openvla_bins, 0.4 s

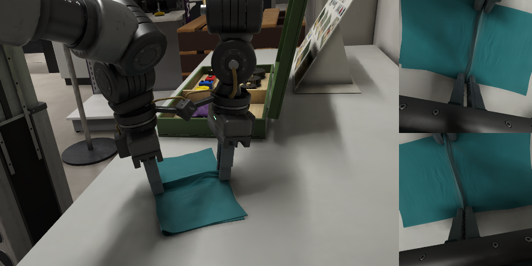R -78 94 632, 19 89 42, 22 38 -90, 3. L 45 71 652, -5 92 38, -22 -39 90, 7. Base. Camera 356, -9 -91 -41

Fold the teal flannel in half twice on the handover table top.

128 115 122 128 128 128 4 127 115 122 127 126 127 0 128 128 128
